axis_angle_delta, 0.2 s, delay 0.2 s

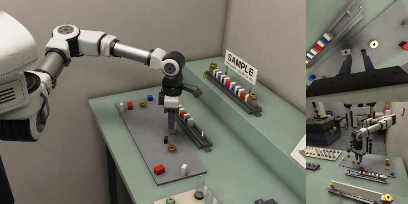R 712 -83 80, 1 -1 -100, -74 -67 -1, 32. Base. Camera 5 -752 751, 58 63 -52, 74 -67 1

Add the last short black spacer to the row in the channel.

position: -3.0 0.2 -1.7; rotation: 0.05 0.05 -1.00 7.0
base: 0.0 0.0 0.0
